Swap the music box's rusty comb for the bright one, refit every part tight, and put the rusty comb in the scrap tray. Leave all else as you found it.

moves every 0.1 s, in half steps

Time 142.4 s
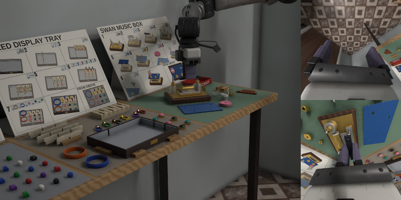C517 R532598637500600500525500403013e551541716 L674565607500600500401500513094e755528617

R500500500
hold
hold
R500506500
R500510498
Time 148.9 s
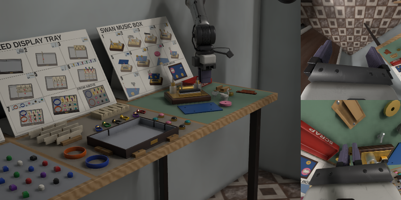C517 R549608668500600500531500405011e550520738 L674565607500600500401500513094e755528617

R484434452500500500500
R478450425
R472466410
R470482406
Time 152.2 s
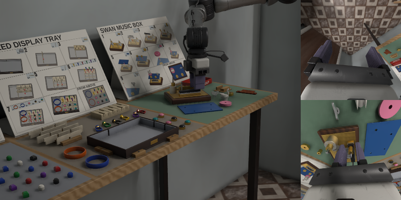C517 R539607639500600500531500405026e551543717 L674565607500600500401500513094e755528617

R500456500
R498452502
R489462517500498500500
R480478533
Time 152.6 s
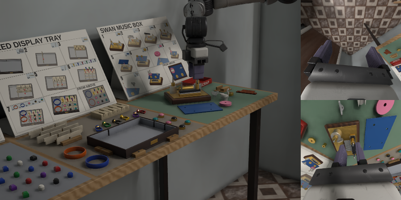C517 R538598641500600500532500405026e550539720 L674565607500600500401500513094e755528617

R469500554500496500500
R462518570500494500500
R457530577500494500500
R459536574500496500500
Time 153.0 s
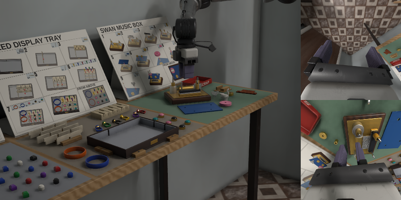C517 R529602656500600500535500406026e549530730 L674565607500600500401500513094e755528617

R463538565500496500500
R469538554500496500500
R477532538
R488524521500498500500
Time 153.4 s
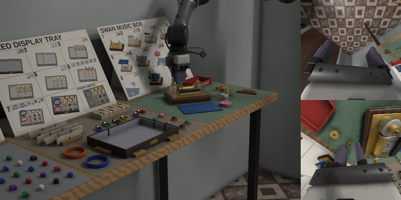C517 R523610667500600500537500407026e550526734 L674565607500600500401500513094e755528617

R494514510
hold
hold
hold
R502512498
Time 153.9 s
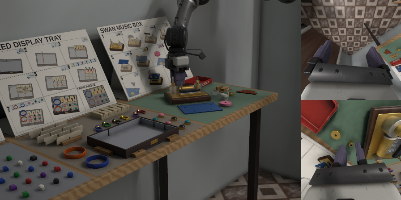C517 R523611667500600500538500407026e550526734 L674565607500600500401500513094e755528617

R502526498
R500532500
R500532500
R500524500
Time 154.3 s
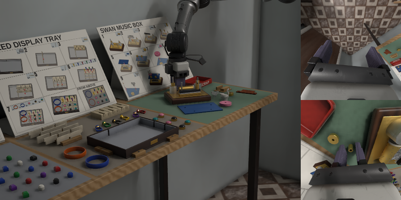C517 R523617667500600500538500407026e550529732 L674565607500600500401500513094e755528617

R500516500
R500508500
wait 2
R500500500500500500474
hold
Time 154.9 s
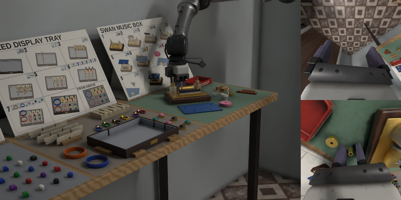C517 R523619667500600500538500407026e550531732 L674565607500600500401500513094e755528617

hold
hold
hold
hold
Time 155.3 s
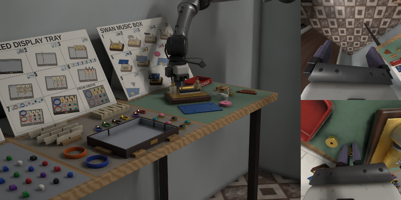C517 R523619667500600500538500407012e550531732 L674565607500600500401500513094e755528617

hold
hold
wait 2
R500482500
R500464500
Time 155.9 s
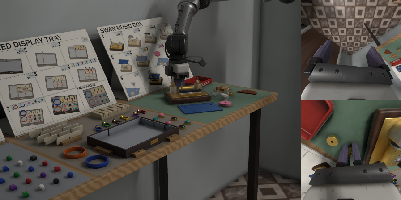C517 R523618667500600500538500407012e550530732 L674565607500600500401500513094e755528617

R498444500
R499430496
R501426475
R504432450
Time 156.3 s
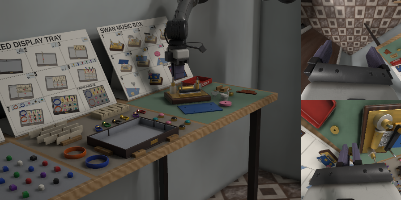C517 R523602664500600500538500407012e550524735 L674565607500600500401500513094e755528617

R505450421
R506468403
R507486398e504564415
R506498407e510554414
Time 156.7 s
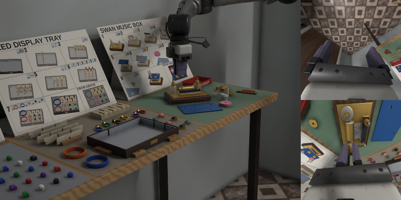C517 R524596643501600500538500407012e550536722 L674565607500600500401500513094e755528617

R505506429
R503516458
R501512484
hold
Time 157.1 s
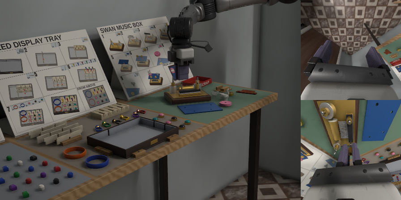C517 R525598635500600500538500407012e552543712 L674565607500600500401500513094e755528617

hold
R500500500
hold
R500506500
R500512500
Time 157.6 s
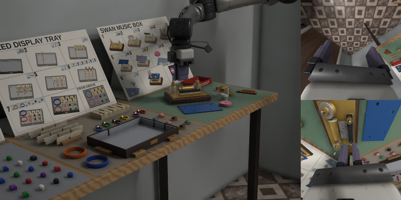C517 R525598635500600500538500407012e552543712 L674565607500600500401500513094e755528617

R500516500
R502518500
R502512500
hold
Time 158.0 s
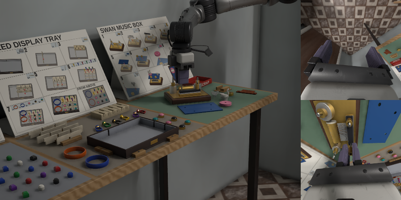C517 R525601635500600500538500407011e552544711 L674565607500600500401500513094e755528617

hold
R500510500
R500522500
R500528500
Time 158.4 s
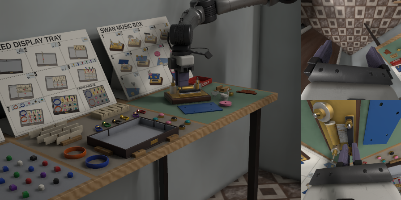C517 R525604635500600500538500407011e552545711 L674565607500600500401500513094e755528617

R500526500
R500518500
R500510500500500500515
R500506500
